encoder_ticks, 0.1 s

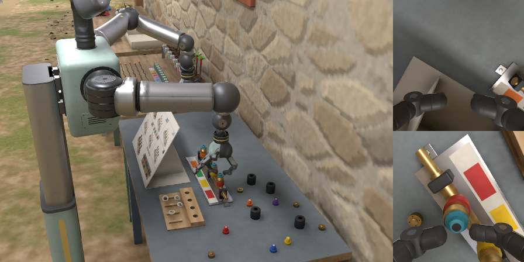R joints 89 19 -114 93 -69 -1 18, 503 -99 91, -2 -5 -100, -82 57 -1, 20, tips 0 -20 128, 23 97 134, 0 18 130, -23 97 134. L joints 110 52 -124 102 -70 8 -108, 520 339 200, 0 0 -100, 42 -91 0, 21, tips 0 21 129, 23 -102 130, 0 -18 131, -23 -102 130. Torso joints 860. Base. Camera -68 -1409 1006, 30 84 -45, 94 -34 0
3065,2268,751,3104,1267,2031,2252,20,0,-20,128,23,97,134,0,18,130,-23,97,134,3304,2643,640,3209,1247,2141,821,21,0,21,129,23,-102,130,0,-18,131,-23,-102,130,860,0,0,2048

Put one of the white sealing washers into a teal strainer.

3068,2270,753,3107,1264,2033,2253,23,0,-23,129,23,102,130,0,21,131,-23,102,130,3304,2643,640,3209,1247,2140,821,21,0,21,129,23,-102,130,0,-18,131,-23,-102,130,860,0,0,2048
